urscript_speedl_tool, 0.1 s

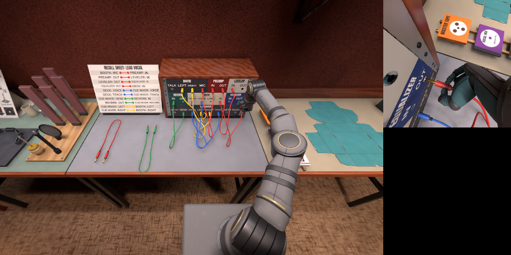R 274 582 659, -51 71 49, 75 64 -14, 2, tips 14 27 91, 16 47 92, 6 38 52. Base. Head 0 49. Camera 711, 0 75 66, 100 0 0

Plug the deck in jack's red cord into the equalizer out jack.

speedl(in_tool([0.007, 0.000, -0.004, 0.05, 0.21, -0.03]), a=5)
rq_move(255)
set_thumb([0.000, 0.000, 0.000])
set_index([0.000, 0.000, 0.000])
set_middle([0.000, 0.000, 0.000])
set_base([0.000, 0.000, 0.00])
set_head([0.00, 0.00])
